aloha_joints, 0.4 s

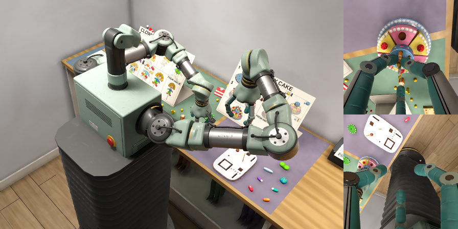R joints 131 67 -98 124 -109 134 7, 331 -330 1171, 0 0 -100, -100 -5 0, 53, tips 0 -35 147, 30 17 147, -30 18 146. L joints 94 -3 -111 97 -121 86 -89, 425 -85 886, 12 4 -99, -96 -24 -13, 42, tips 0 7 147, 13 -6 148, -56 -33 147. Torso joints 386. Base. Camera -528 -752 2018, 54 49 -68, 70 -72 4
[1.633, -0.052, -1.931, 1.691, -2.108, 1.494, -1.561, 0.29, 0.000, 0.007, 0.147, 0.013, -0.006, 0.148, -0.056, -0.033, 0.147, 2.290, 1.171, -1.704, 2.159, -1.910, 2.340, 0.126, 0.38, 0.000, -0.035, 0.147, 0.030, 0.017, 0.147, -0.030, 0.018, 0.146, 0.386, 0.000, 0.000, 0.000]

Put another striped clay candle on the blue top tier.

[1.611, -0.057, -1.946, 1.679, -2.123, 1.479, -1.553, 0.19, 0.000, 0.004, 0.145, 0.006, 0.000, 0.145, -0.056, -0.032, 0.147, 2.290, 1.171, -1.704, 2.159, -1.910, 2.340, 0.126, 0.37, 0.000, -0.035, 0.147, 0.030, 0.017, 0.147, -0.030, 0.018, 0.146, 0.386, 0.000, 0.000, 0.000]
